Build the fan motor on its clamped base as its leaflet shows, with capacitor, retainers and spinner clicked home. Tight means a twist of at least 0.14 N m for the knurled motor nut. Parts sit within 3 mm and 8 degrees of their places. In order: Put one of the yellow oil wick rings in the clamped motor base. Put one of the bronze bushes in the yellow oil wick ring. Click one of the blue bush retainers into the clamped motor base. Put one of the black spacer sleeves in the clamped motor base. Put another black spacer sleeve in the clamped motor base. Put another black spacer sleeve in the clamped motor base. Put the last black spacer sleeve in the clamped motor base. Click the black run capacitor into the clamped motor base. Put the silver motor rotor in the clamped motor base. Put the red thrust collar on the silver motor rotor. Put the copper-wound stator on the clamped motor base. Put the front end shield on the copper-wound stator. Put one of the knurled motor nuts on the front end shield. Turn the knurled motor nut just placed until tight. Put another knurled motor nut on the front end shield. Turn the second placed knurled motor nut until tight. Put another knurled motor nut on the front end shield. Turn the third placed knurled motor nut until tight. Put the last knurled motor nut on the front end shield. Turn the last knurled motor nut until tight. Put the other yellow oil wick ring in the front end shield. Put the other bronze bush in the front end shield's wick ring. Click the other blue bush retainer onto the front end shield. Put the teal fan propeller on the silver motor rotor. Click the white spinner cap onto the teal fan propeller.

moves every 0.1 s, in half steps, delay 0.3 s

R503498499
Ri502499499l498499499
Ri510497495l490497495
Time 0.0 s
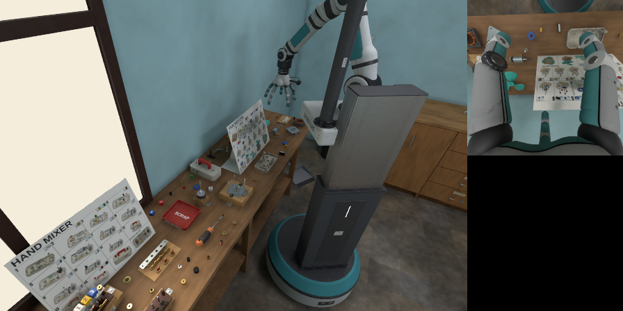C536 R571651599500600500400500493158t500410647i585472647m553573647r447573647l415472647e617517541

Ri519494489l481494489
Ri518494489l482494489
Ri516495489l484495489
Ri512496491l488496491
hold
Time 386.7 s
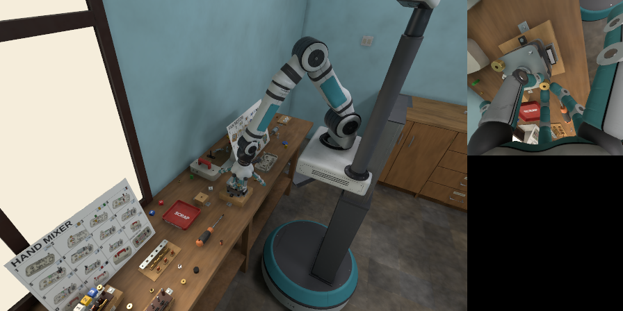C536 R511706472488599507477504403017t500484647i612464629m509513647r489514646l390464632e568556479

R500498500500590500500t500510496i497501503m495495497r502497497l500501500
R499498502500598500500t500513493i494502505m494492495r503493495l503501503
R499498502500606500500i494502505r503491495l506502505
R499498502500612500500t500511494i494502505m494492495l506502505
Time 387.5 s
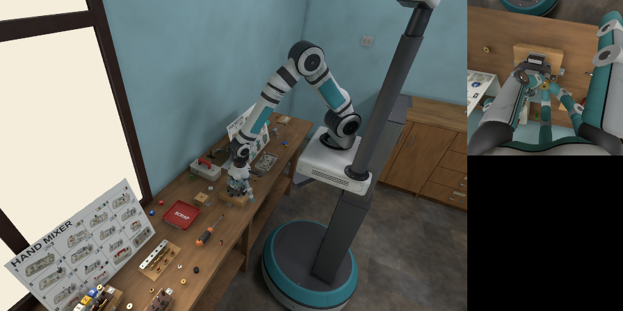C536 R510706472502599513401504488013t500486646i606466635m508511646r493513646l396466637e564559477

R504498501500452500500t500499499m501501500
R506498500500404500500r499501500
R506498500500388500500t500499500m501501500l499500500
R504498501500386500500t500497500m502502499r498503500l501500501
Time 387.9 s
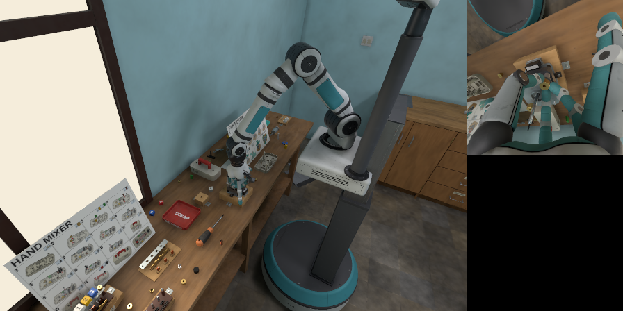C536 R510706472506599512402504521016t500484647i606466635m509512647r492514646l396467637e562560477

R504498501500394500500l500500501
R504498501500402500500t500501500i506498495m499499500r499498500l493497493
R504498501500410500500t500504500m498497500r501495500
R504498501499418502500
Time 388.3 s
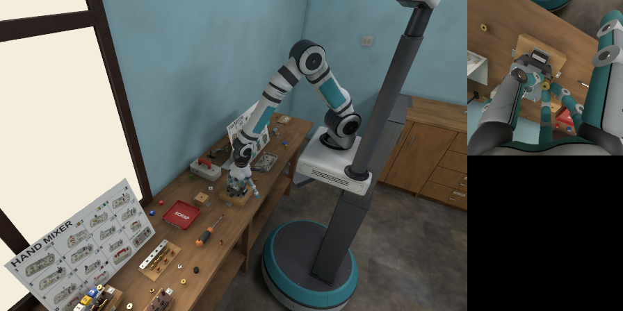C536 R510706472495599513420504440020t500482646i607465634m510514646r491516646l395466636e565558477

R503498503499428502500t500504500m497496500r502496500
R504498501500478500500t500499500r500499500
R503498499500538500500t500503498i499500501m498497498r503497498l496499496
R500498500500572500500t500507496i497501503m497495496r506494496l498500499
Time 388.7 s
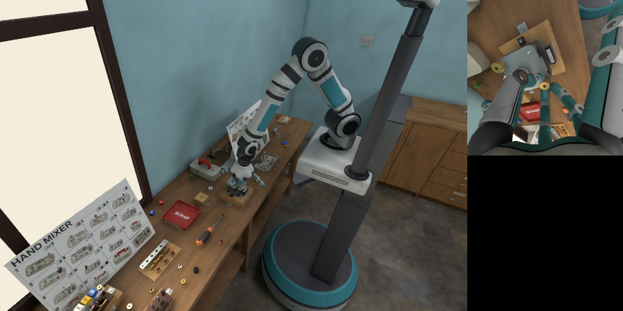C536 R510706472488599507474504403016t500484647i613464629m509512647r490513647l392465633e567556478

R500498500500588500500t500511494i493502506m495493494r507492494l502501502
R500498500500594500500i492502506m494494495l505502504
R500498500500602500500t500510495i493502505m493494495r505491495l506502505
R500496500500612500500i494502505l506502504
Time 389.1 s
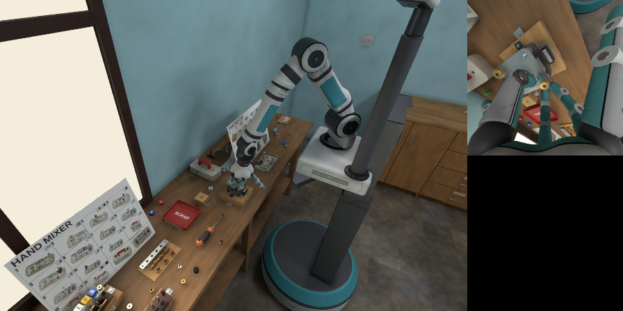C536 R510706472491599510446504416014t500485646i612464631m510511646r492513647l391465633e567556478

R499496502500614500500i494502504r504491495l505501503
R501498503500610500500t500508496m494495497r504493496l502501502
R502496501500578500500t500503499i500500499m498498499r502497499l498499499
R502496501500536500500t500499500i505498497m500500499r500501500l497499498
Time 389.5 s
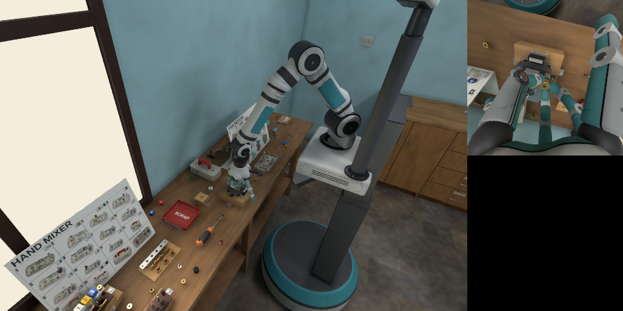C536 R510706472501599514402504481013t500485646i603466637m509510646r492512647l398467639e564558477

R504498501500472500500m500500499
R504498499500414500500t500499499m500501499r499500499
R504498499500388500500i501500499m500501500r499501500
R506498502500386500500t500497500i499500500m502502500r499502500
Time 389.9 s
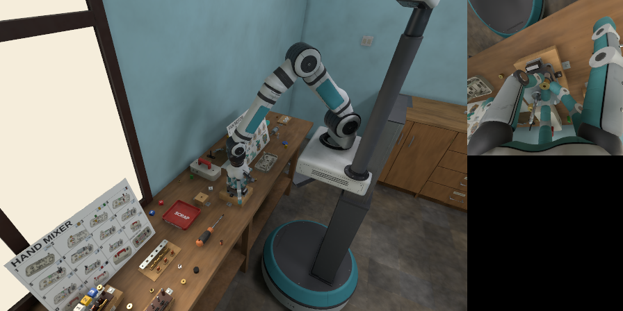C536 R510706472507599512403504525016t500484647i603466637m510511646r492514647l397467638e562560477

R506498502499390502500t500497500m502502500r498502500
R504498501499396502500t500499501i506498495m500502501r499499500l494498496
R504498501500406500500t500504501i512497490m497498501r502495500l488496490
R504498501500416500500
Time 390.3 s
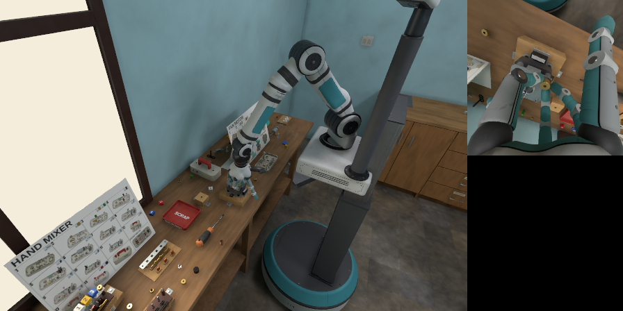C536 R510706472496599513416504445020t500482646i601467639m511513646r490515647l399467639e565558477

R504498501500422500500t500506500m496495500r504495500
R504498501500464500500t500501499i505498495r501499499
R502498501500528500500t500505497i503499497m497496497r504496497
R500498500500568500500t500509494i500499500m495493494r507493494l503501503
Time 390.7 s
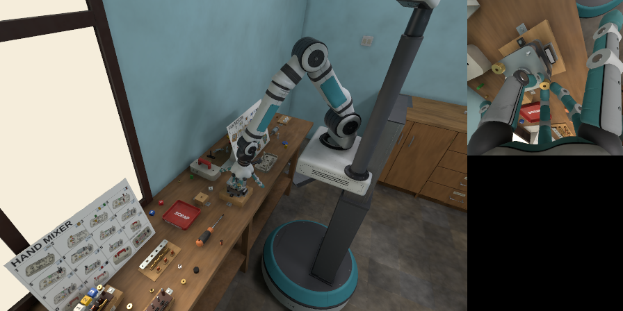C536 R510706472488599507472504404016t500484648i608465633m509513647r491512648l389464631e567556478

R500498500500586500500t500512493i497501503m493492493r508490493l506502506
R500498500500594500500i495502504l507502506
R500496500500602500500t500511494i494502505r506491494l507502506
R500496500500608500500i494502504l506502505
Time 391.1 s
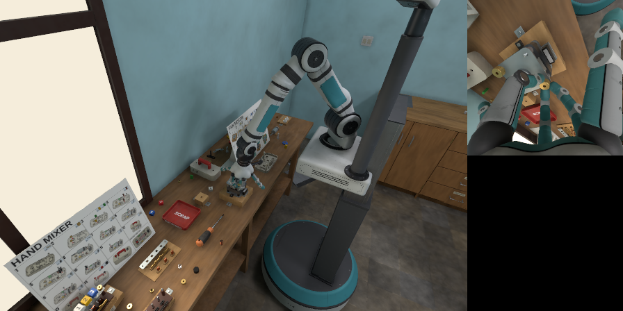C536 R510706472491599510449504414014t500485647i608465633m510511647r492512647l389464631e567556478

R500496500500612500500i495502504l506502504
R500496500500614500500t500510495i497501502m492494495r505491495l503501502
R502496501500588500500t500504498i501500500m496497498r502496498l499500499
R502496501500548500500t500500499i502499498m500501500r499500500l496499497
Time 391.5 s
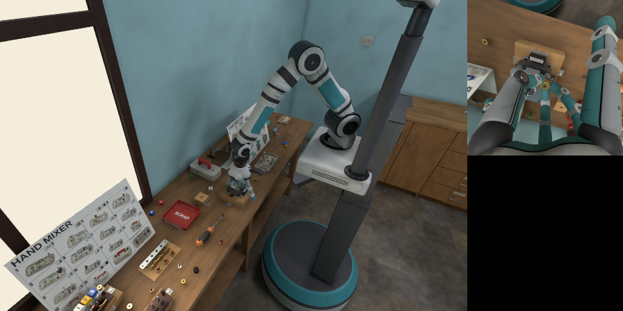C536 R510706472501599513403504476013t500485646i601467639m510511647r492512647l397466638e564558477

R504498501500484500500l497499498
R506498502500422500500t500499500m501501500r498499500
R506498500500392500500m501501500r498500500
R506498500499384502500t500498500m501501500r498501500
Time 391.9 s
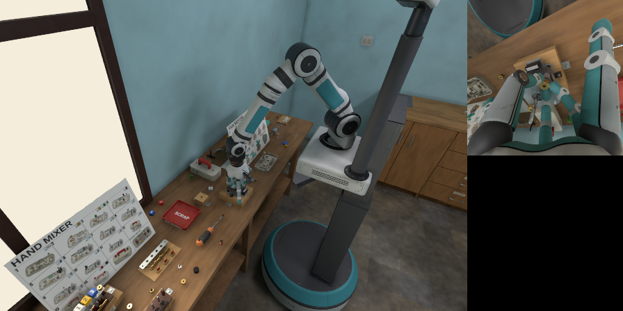C536 R510706472508599511404504527015t500484647i601467639m510511647r493514647l397467638e562560478

R504498501499388502500t500497500m502503500r498503499
R504498501500396500500r498503499
R504498501502404501500t500504500i510497492m496497500r503496499l491497492
R504498501502414501500r503496500
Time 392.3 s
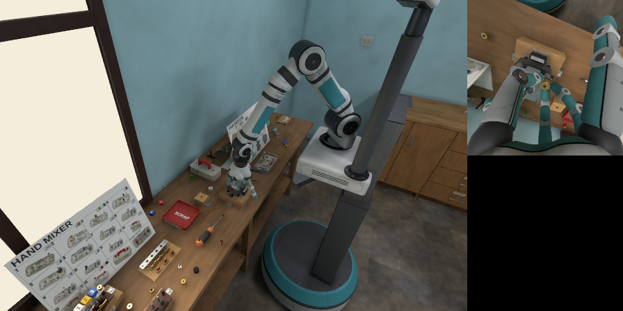C536 R510706472497599513414504449019t500482647i603466637m511513647r490514647l396466637e565558477

R504498501500420500500t500505500
R503498503500454500500t500501500m496495500r500499500
R501498503499516502500t500505498m498497498r502497498
R500498500500562500500t500508495i498501502m496493495r505493496l503501503
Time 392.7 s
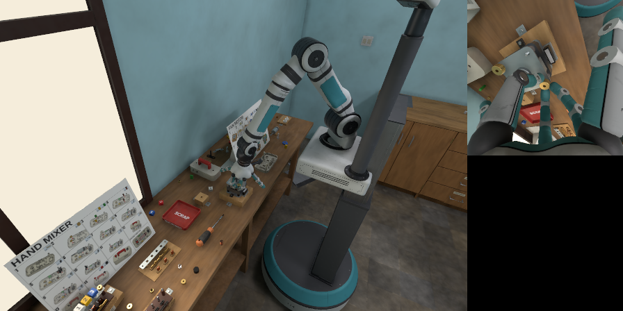C536 R510706472489599508469504405016t500484647i611464631m509512647r491513647l389464631e567556478

R500498500500582500500t500512493i494502505m494491493r506491494l506502505
R500498500500592500500i493502506r505490494l506502505
R500498500500600500500i494502505m492493494l506502505
R500498500500608500500i494502505m490494494r503491495l506502505
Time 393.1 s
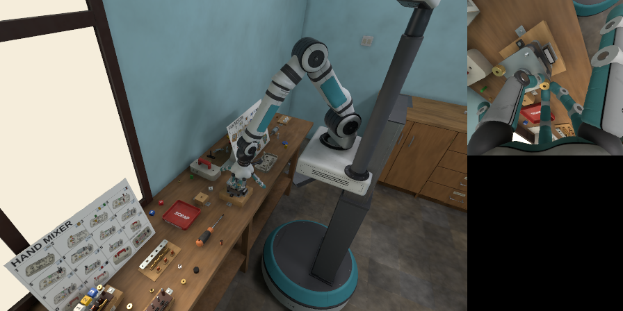C536 R510706472490599510452504412014t500485647i612464630m509511647r492513647l388464630e567556478

R500496500500614500500i494502505m489495494r502491495l506502505
R500496500500616500500i494502504m488495494l506502504
R499498502500594500500t500505498i499500501m494498498r500494498l501500501
R502498505500556500500t500499500i504499497m501501501r499499500l496499497
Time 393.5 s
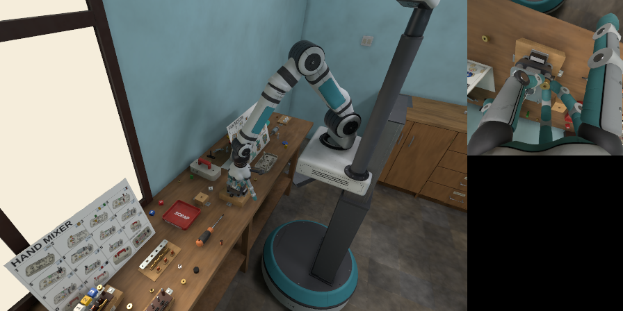C536 R510706472500599514404504472013t500485647i604466637m512509647r494513646l396466637e565558477

R502498505500526500500m502501501
Rt500499499m502502500r497499500
Rm501502500r497500500l497499497
Rt500499500m501502500
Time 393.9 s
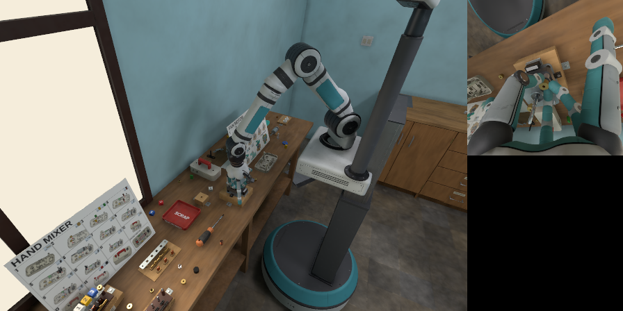C536 R510706472508599511405504530015t500484647i602467638m511508646r496515646l397466637e562560477

Rt500495500m503505500r496504500
Rt500494500i504498496m502507500r495504500
Rt500496500i506498495m501506500r496502500l490497491
Rt500499500i507498494m499504500r497501500
Rt500501500i505498496r499499500l491497492
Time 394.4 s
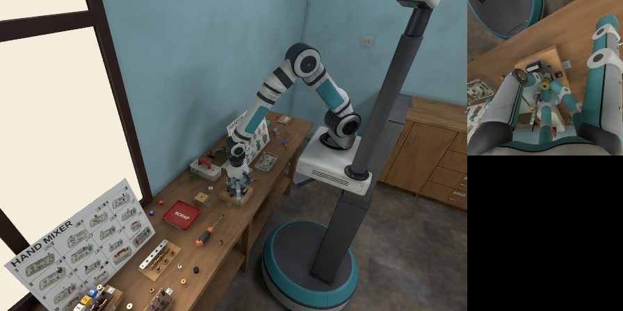C536 R510706472509599511405505532020t500482647i604466637m513511647r492516646l398467638e562560478

Rm499501500l494498495
R504498501497482501500i501499498m499500500l495498495
R504498501495446502500i501500499l496499496
R504496501495418502500l496499496
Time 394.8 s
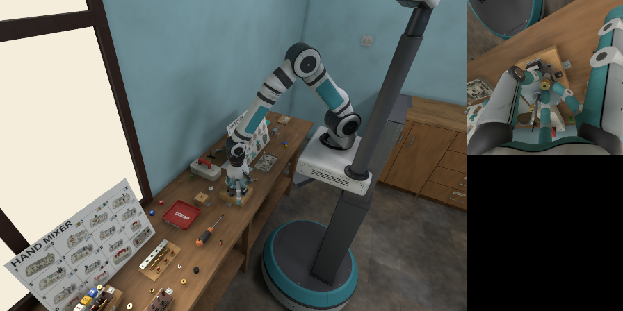C536 R510706472509599511405505532028t500478647i611464631m514517646r488518646l393465634e562560478

R504496499497410503500i501500499l498499498
R504498499499408502500
R504498501501408503500
R504498501501410503500l496499496
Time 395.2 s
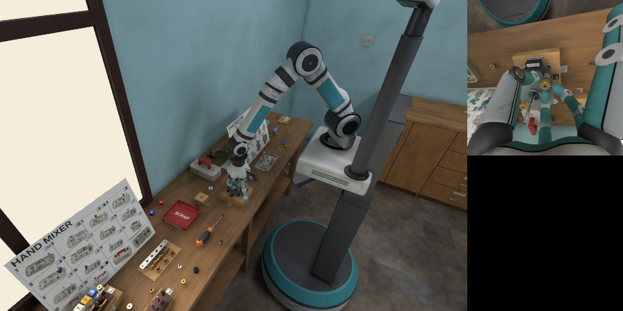C536 R510706472503599511400504495027t500479646i612463629m513517646r488517646l391465633e564559478

R506496502504410501500
R504496501506426502500t500503500m498498500r501498500
R504498501504464501500t500505500m497496500r502497500
Rt500505500
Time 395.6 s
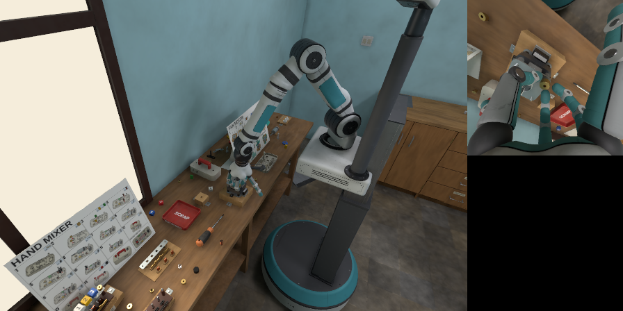C536 R510706472494599510427503431027t500479646i613464629m513517646r488517646l391464633e566557478

R502498501500500500500t500505500m497496500r502497500
Rt500505500m497496500r502497500
Rt500500499m497496500r502497501
Rt500501499m499499499r499500500
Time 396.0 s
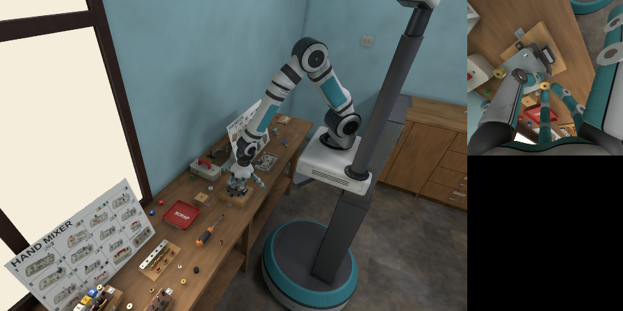C536 R510706472490599510454504411020t500483647i613464629m511514647r489515646l391465633e567556478

Rt500514492i498501502m493490493r506491494l498499498
Rt500528482i496501504m486481484r513482485l501500500
Rt500535472i494502505m481474476r518475477l503501503
Ri494502505l505502504
Ri494502505m484474477l504501503
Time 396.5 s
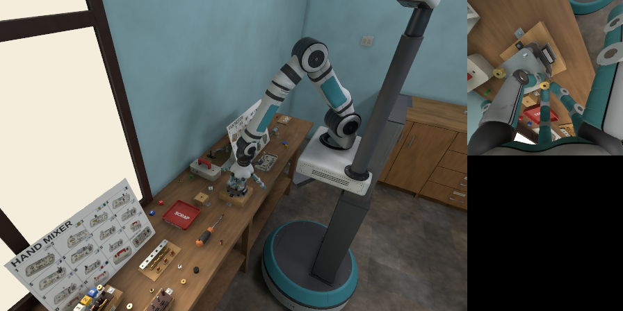C536 R510706472490599510454504411015t500485647i612464629m509512647r491513646l391465633e567556478

R497496501499510502500i494502505l504501503
R497496501499532502500i494502504l505501503
R497496501500548500500i494502504
R497496501500554500500t500532474i493502504r515474478
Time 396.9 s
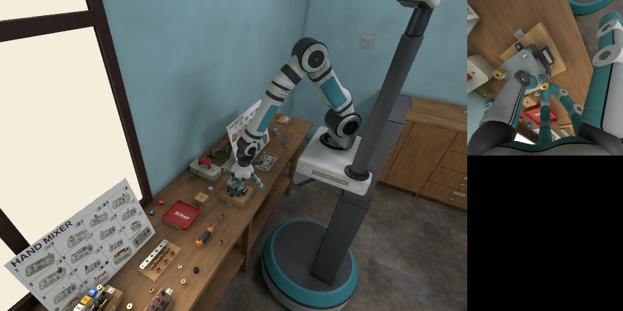C536 R511706472491599510454504411011t500487646i606466635m506512646r492513646l397466637e567556478

R497496501500554500500i493502504r513473478l504502502
R499496502500554500500i493502504m480477477r510473479l505502503
R499496502500554500500t500532473i493502504m478479477r508472480l505502503
R501496503500554500500m476480477r505472481l505502502
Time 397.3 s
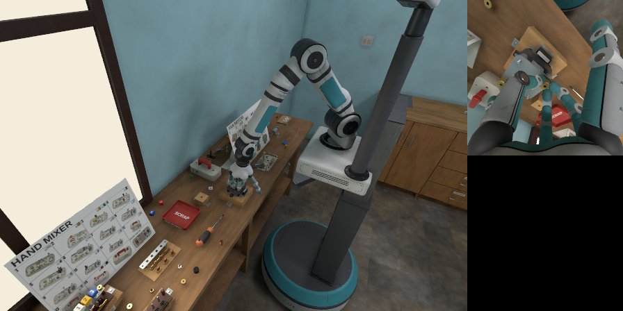C536 R510706472494599512428504430011t500487646i598468640m510509646r496514645l402468641e566557477

R501496503499556502500
R501496504499556502500t501533473m475481478r504471481l503501501
R501496504500544500500t501532473r503471481
R501496503500522500500t502532473
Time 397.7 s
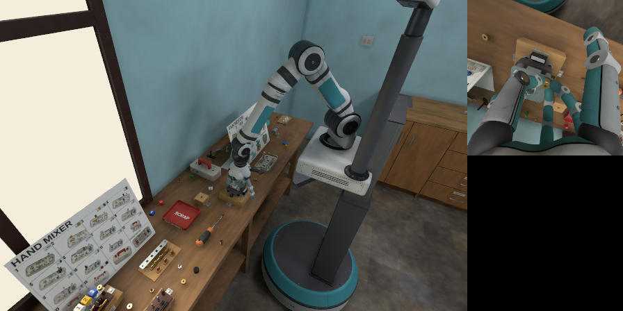C536 R510706472500599513406505465012t500487646i590470645m513507645r499514644l408470644e565558477

Rt502532473m472483477r503470480
Rt502532473m470484477r507473481
Rt502532473
Rt501520487m485487489r507486491
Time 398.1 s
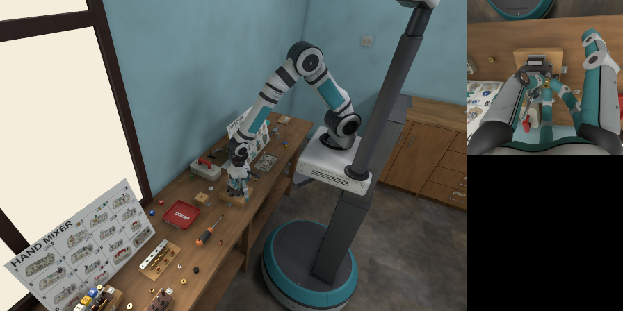C536 R510706473503599513400504495011t500487646i589471645m515506645r495511644l410471645e563559477

Rt500502499m499498499r502499499
Rt500499500m501500500r501500500
Rr500500499
R504498501t500500499m499501499r499500499
